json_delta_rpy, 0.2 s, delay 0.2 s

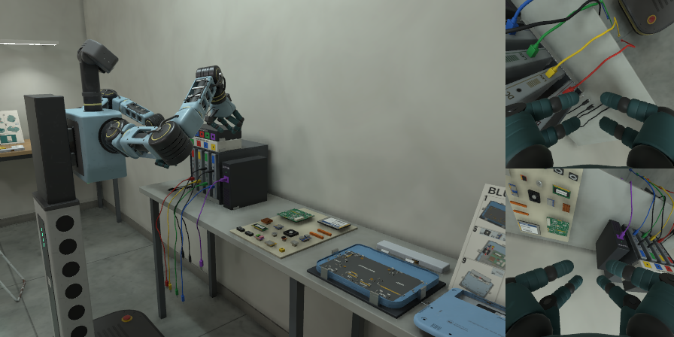R 418 -333 1121, 50 19 -85, -34 94 1, 36, tips 19 -26 111, 19 26 111, -19 18 131, -19 -19 131. L 422 141 901, 29 -10 -95, -73 62 -29, 23, tips 19 20 109, 19 -20 109, -19 -20 109, -19 20 109. Base. Camera -377 -1464 1324, 60 76 -24, 78 -62 -1

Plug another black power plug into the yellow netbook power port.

{"left": {"position": {"x": 5.0, "y": 18.0, "z": 1.0}, "rotation": {"roll": -4.1, "pitch": 2.6, "yaw": 12.3}}}
